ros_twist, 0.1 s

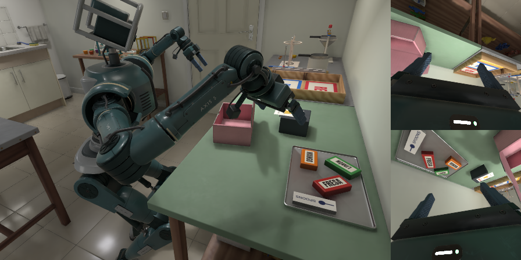R 528 -370 1052, 60 36 -71, -51 86 0, 110. L 390 338 1011, 59 -18 -79, 31 95 1, 110. Base. Camera 281 -905 1312, 4 87 -48, 100 -7 -5

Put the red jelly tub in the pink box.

right_twist: {linear: {x: 0.000, y: 0.000, z: 0.000}, angular: {x: 0.00, y: 0.00, z: 0.00}}
right_gripper: {position: 0.110}
left_twist: {linear: {x: 0.000, y: 0.000, z: 0.000}, angular: {x: 0.00, y: 0.00, z: 0.00}}
left_gripper: {position: 0.110}
cmd_vel: {linear: {x: 0.115, y: 0.019}, angular: {z: 0.51}}
